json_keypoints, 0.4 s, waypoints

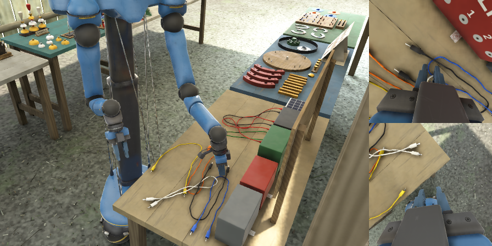R 429 -220 144, 40 0 -91, 0 -100 0, 30. L 636 189 44, 7 16 -98, 90 -45 -1, 18. Base. Camera 1483 -548 1079, -70 43 -57, 50 86 4
{"right": {"points": [380.9, -219.5, 253.4, 429.5, -194.7, 143.6, 429.5, -244.7, 143.7]}, "left": {"points": [627.6, 169.9, 161.7, 653.3, 180.5, 43.4, 619.0, 197.6, 43.7]}, "base": [0.0, 0.0, 0.000]}

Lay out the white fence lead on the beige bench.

{"right": {"points": [381.7, -219.8, 253.2, 430.2, -195.0, 143.4, 430.2, -245.0, 143.5]}, "left": {"points": [627.3, 168.5, 131.3, 644.8, 183.9, 13.1, 626.2, 192.3, 13.2]}, "base": [-0.2, 0.1, 0.000]}
